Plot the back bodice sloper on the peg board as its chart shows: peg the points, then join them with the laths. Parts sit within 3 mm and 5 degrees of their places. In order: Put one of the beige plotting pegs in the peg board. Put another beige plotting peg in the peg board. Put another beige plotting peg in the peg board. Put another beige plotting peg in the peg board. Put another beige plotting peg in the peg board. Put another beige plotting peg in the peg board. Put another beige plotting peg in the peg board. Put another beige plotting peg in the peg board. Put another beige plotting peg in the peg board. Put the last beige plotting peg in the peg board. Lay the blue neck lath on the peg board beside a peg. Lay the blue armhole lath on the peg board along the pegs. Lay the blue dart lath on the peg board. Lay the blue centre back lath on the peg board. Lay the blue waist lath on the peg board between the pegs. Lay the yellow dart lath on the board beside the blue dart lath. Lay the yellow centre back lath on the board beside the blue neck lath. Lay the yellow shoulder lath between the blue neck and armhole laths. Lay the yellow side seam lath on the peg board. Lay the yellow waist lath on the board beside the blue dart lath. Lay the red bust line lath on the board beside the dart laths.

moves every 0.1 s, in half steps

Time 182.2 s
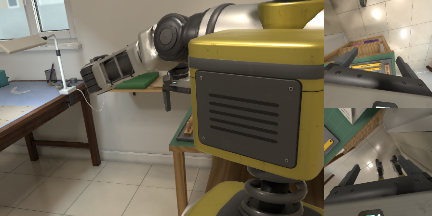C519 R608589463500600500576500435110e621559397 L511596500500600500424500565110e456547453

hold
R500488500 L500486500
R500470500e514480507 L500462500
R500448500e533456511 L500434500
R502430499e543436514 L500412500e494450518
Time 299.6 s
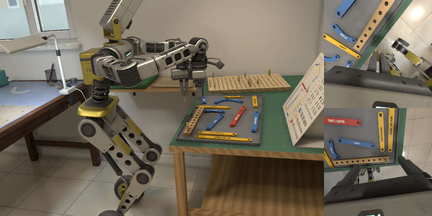C519 R533602556500600500486500401110e466564528 L517613606500600500401500484009e515568674

B467497566
B471498558
B475499549
L500500497 B481500538
R499500498 B487500527
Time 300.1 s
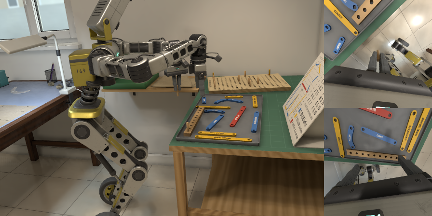C519 R534602578500600500504500400110e475564540 L510613624500600500406500466009e492568693

R500500497 B493500514
R499500496 L500500497 B498500507
B502500510
B504500520
R503502503 L501500504 B505500532
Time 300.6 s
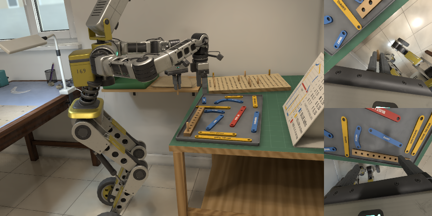C519 R538602586500600500511500401110e480564544 L511613631500600500408500460009e489568697

L500500503 B507500543
R501500502 B508501553
R501500502 B509501561
L500500503 B510501567
B512500571
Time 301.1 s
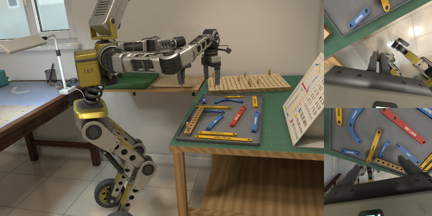C519 R554602618500600500533500406110e505564563 L517613656500600500420500441009e481568715

B512500575
R501500502 B512501577
B512501577
B512501575
B512501572
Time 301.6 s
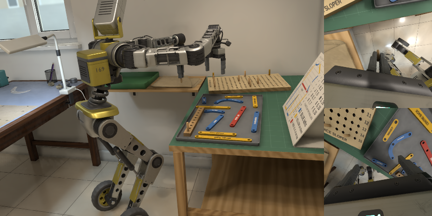C519 R564602663500600500559500419110e532564596 L517613689500600500440500420009e466568735

B511501567
B510501560
R499500498 B508500552
B507500544
R500500497 L502500499 B505500534
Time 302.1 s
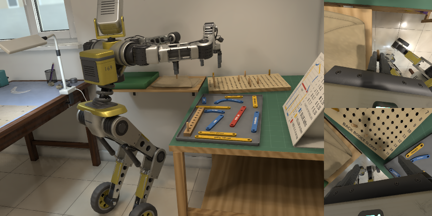C519 R562602696500600500574500433110e546564626 L512613711500600500458500409009e451568747

B504500522
R500500497 L500500497 B502500511
R502500496 B501500501
B501500493
B503500485
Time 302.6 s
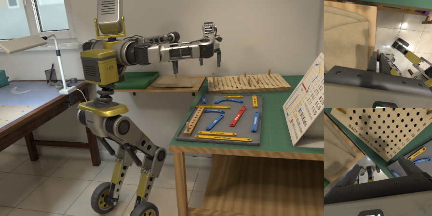C519 R562602698500600500575500434110e548564630 L512613713500600500459500409009e449568748

B505500478
L502500499 B507500471
R499500498 B508500464
B510500458
R502500499 B511499452
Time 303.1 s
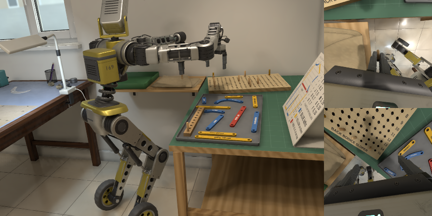C519 R569602683500600500566500425110e546564618 L521613704500600500447500415009e462568747

R502500499 B512499446
L502500499 B513499441
B514499436
B516499431
B517499427
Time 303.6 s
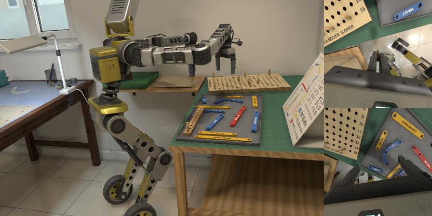C519 R577602651500600500546500411110e539564595 L536613684500600500428500430009e488568740

B517499424
B517499422
R499500498 L499500498 B518499420
B518499418
B519498417
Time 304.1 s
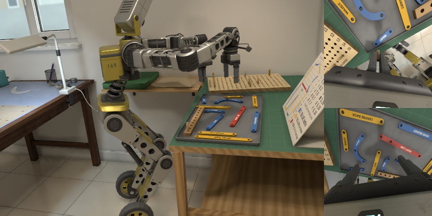C519 R575602611500600500516500401110e523564570 L546613655500600500411500455009e517568723

B519498418
B518499418
R500500500 B518499419
B518499421
B517499423
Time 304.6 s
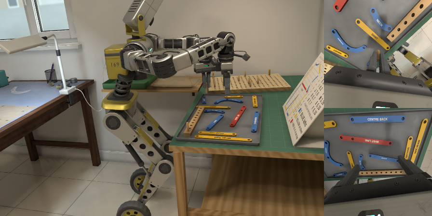C519 R562602573500600500485500401110e498564550 L547613624500600500401500485009e541568698

B516499426
B516499430
B515499434
B514499439
B513499444
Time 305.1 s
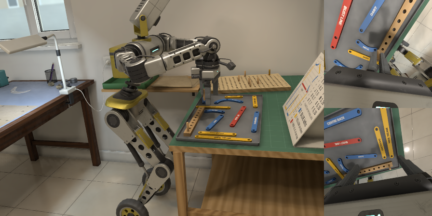C519 R542602546500600500461500408110e474564539 L540613599500600500401500510009e553568671

R501500502 B511499450
B510500456
B509500462
L501500502 B507500468
B505500475
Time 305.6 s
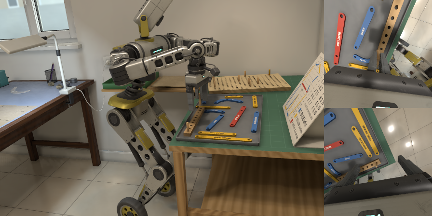C519 R527602533500600500447500415110e458564536 L534613585500600500403500525009e558568654

B504500483
R504500502 L501500502 B503500490
R503500500
B500500499
B500500498
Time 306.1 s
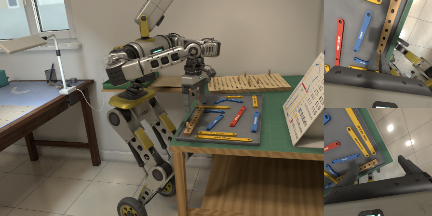C519 R525602531500600500445500416110e455564536 L533613583500600500404500528009e559568650

B501500495
B501500494
B502500492
B502500491
B503500489
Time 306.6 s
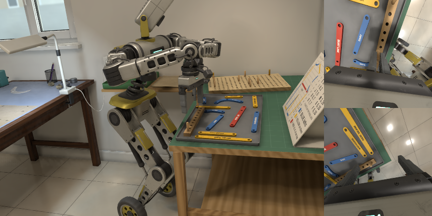C519 R522602529500600500443500418110e452564536 L531613581500600500405500531009e559568647

B503500488
B503500487
B503500486
B503500485
B503500484
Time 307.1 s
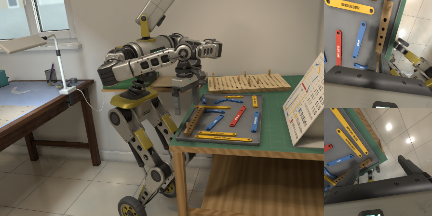C519 R517602526500600500439500421110e447564536 L528613577500600500406500535009e559568641

B504500484
B504500483
B504500483
B504500483
B504499483
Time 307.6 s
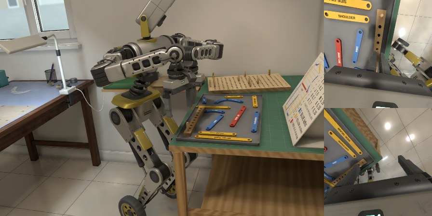C519 R509602521500600500433500425110e441564536 L524613571500600500409500542009e559568634

B504499483
R500500500 B504500483
B503500484
B503500484
B503500485
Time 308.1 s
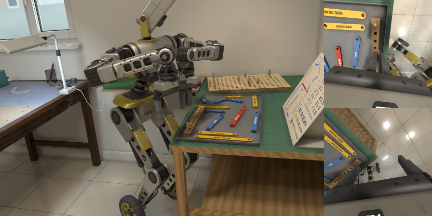C519 R501602517500600500429500430110e434564537 L519613566500600500412500547009e559568627

B503500486
B503500488
B503500489
B502500490
B502500491
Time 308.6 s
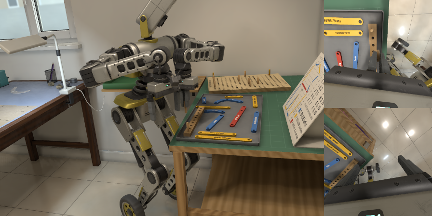C519 R496602515500600500426500433110e430564537 L516613563500600500414500551009e558568622

B502500493
B501500495
B501500497
B500500498
hold
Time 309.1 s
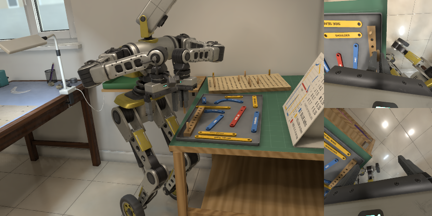C519 R494602514500600500425500434110e428564538 L515613562500600500415500552009e558568620

B500500499
B501500498
B501500497
B501500497
B501500496
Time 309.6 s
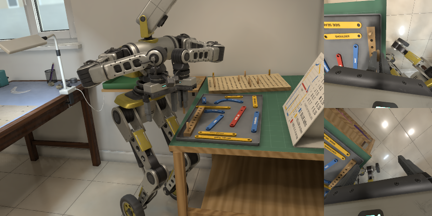C519 R493602514500600500424500435110e427564538 L515613562500600500415500553009e558568619

B501500495
B501500494
B502500493
B502500492
B502500492
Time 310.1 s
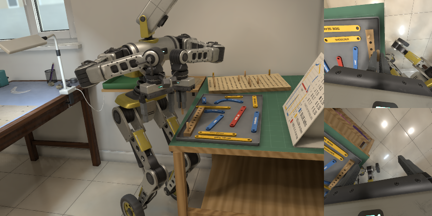C519 R490602513500600500423500436110e425564538 L513613560500600500417500555009e557568616

B501500492
B502500492
B502500492
B502500492
B502500491
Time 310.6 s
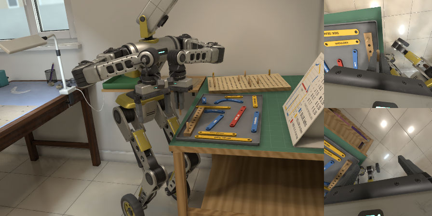C519 R486602512500600500421500439110e422564539 L510613558500600500418500558009e557568613

B502500491
B502500492
B502500493
B501500493
B501500493
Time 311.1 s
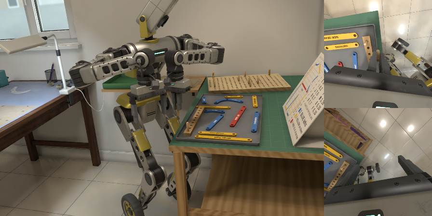C519 R483602510500600500419500441110e419564540 L508613556500600500420500560009e556568609

B501500494
B501500495
B501500495
B501500496
B501500497
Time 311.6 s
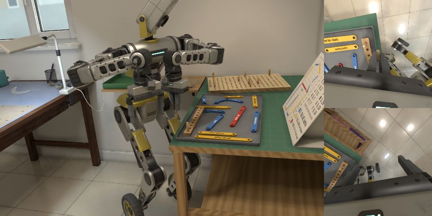C519 R480602510500600500418500443110e417564541 L506613555500600500421500562009e555568607

hold
hold
hold
L519500516
L538500533
L558500550
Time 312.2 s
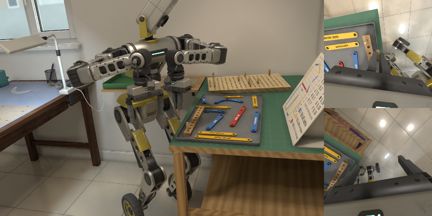C519 R480602510500600500418500443110e417564541 L510613559500600500422500562009e561569609

L570500564
L578500571
L580500571e582488567
L580502571e576480572
L580500571
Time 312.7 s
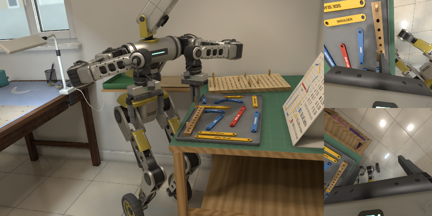C519 R480602510500600500418500443110e417564541 L529613575500600499421500562009e583568627

L580500571
L580500571
L580500571
L580500571
L580500571
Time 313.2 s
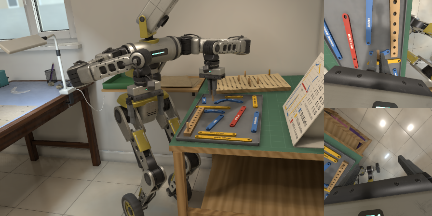C519 R480602510500600500418500443110e417564541 L553613597500600500422500562009e598569653

L580502571
L580502571
L580500571
L579500572
L578500571
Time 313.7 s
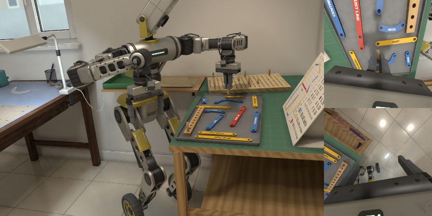C519 R480602510500600500418500443110e417564541 L574613617500600500422500562009e601568684

L579500569
L580500571
L580500571
L580500571
L580500571
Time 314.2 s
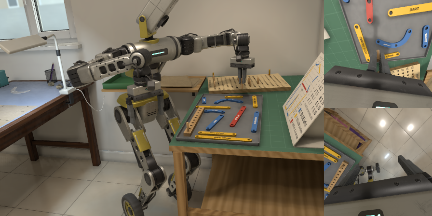C519 R480602510500600500418500443110e417564541 L596613637499600500421500562009e594566709

L580502571
L580502571
L579500569
L578500571
L579500572
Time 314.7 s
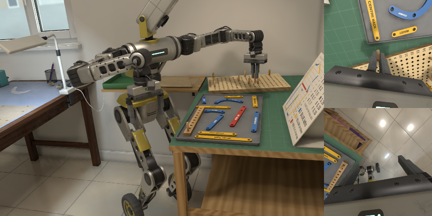C519 R480602510500600500418500443110e417564541 L618614657499600500421499562009e586563721

L580500571
L580500571
L579500569
L575500568
L569506560
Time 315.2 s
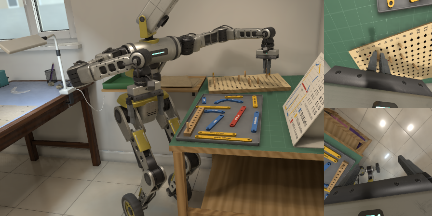C519 R480602510500600500418500443110e417564541 L639614677499600500421500562009e584562723

L559512552
L541526536
L524538519
L511540507
L504532502
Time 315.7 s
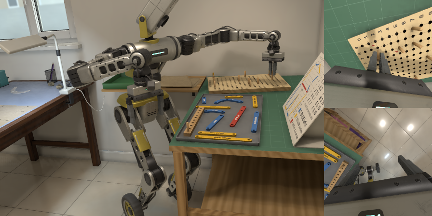C519 R480602510500600500418500443110e417564541 L649621685500600500422500562009e587563720

L500518500
hold
hold
hold
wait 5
L500508500
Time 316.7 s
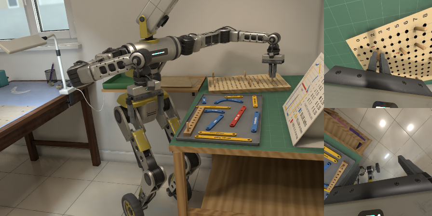C519 R480602510500600500418500443110e417564541 L649623685500600500421500562009e587563720

L500518500
L500522500
L500520500
L500522500
L498524501
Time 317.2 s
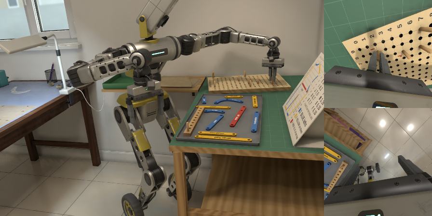C519 R480602510500600500418500443110e417564541 L649629685500600500421500562009e587563720

L498516501
hold
hold
hold
L500500500500500500517
hold
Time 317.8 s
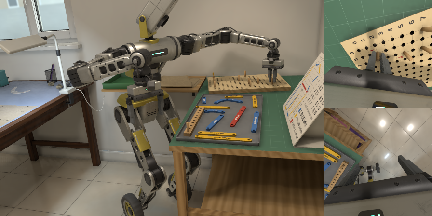C519 R480602510500600500418500443110e417564541 L649631685500600500421500562026e587563720

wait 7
L500500497
hold
L500500500
hold
L500496500
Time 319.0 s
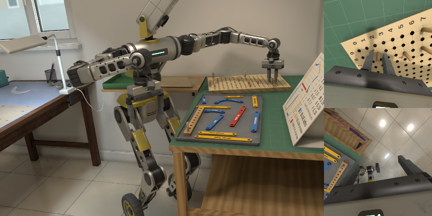C519 R480602510500600500418500443110e417564541 L649631685500600500421500562026e587563720

L500476500
L496456495
L475454477500498500500
L452464452501496502500
L436482436501494502500
